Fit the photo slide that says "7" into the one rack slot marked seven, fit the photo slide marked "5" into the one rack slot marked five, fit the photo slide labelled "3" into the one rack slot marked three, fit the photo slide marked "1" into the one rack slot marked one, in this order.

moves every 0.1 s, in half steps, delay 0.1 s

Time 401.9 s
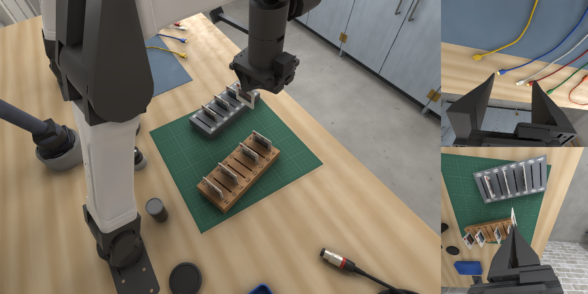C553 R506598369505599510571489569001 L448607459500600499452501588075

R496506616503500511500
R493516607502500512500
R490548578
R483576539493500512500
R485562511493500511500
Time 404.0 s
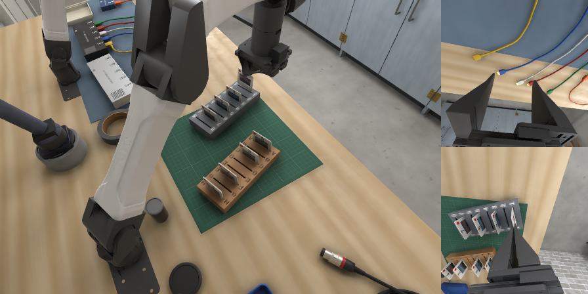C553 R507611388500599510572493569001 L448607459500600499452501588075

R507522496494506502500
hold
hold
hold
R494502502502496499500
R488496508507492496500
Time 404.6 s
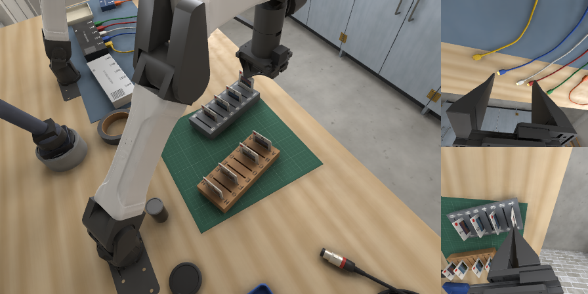C553 R507612389500599510572493569001 L448607459500600499452501588075

R492510502503494495500
R498522499496498493500
R498522501490500488500
R497522503490500486500
R500518500
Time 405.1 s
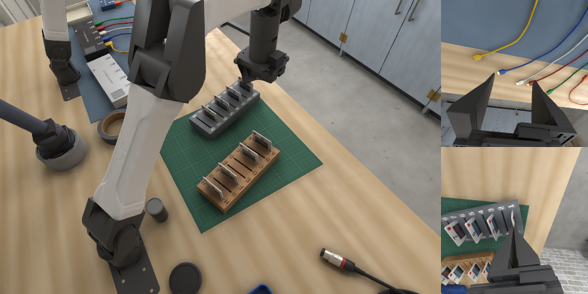C553 R506617389505600507571492570001 L448607459500600499452501588075

R503516497
hold
hold
R501516498499502496514
hold
hold
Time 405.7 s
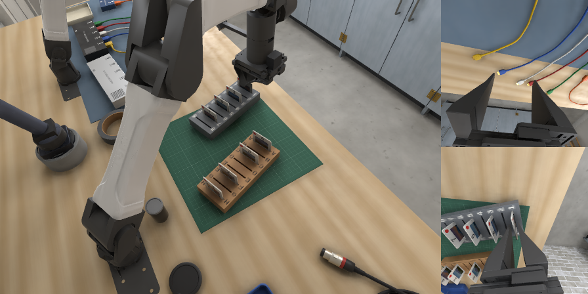C553 R506619389506600505571492570015 L448607459500600499452501588075

hold
R507496504501500496500
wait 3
R510474505502500499500
R512452507502500501500
R506436506
R498434499
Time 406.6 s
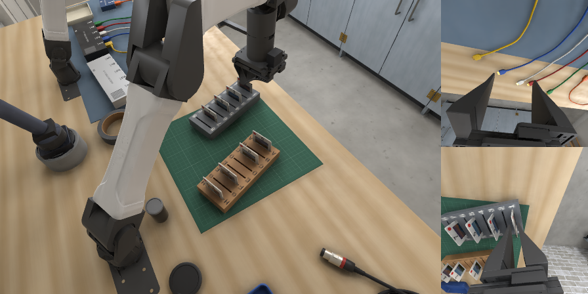C553 R507612390506600507571490570015 L448607459500600499452501588075

R494426494502500499500
R495418489507500496500
R480440468499500502500
R471452461495500506500
R469462459
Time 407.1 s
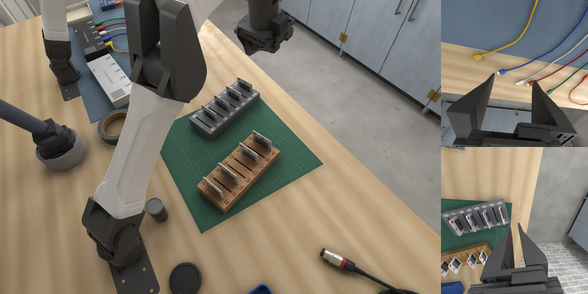C553 R511596394515597519569476568015 L448607459500600499452501588075

hold
hold
hold
hold
hold
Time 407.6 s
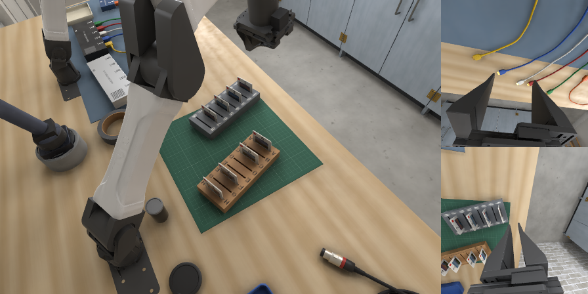C553 R511594394516597520569474567015 L448607459500600499452501588075

hold
hold
hold
hold
hold
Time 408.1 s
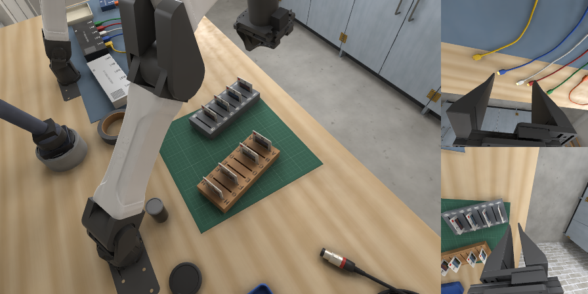C553 R511594394516597520569474567015 L448607459500600499452501588075

done
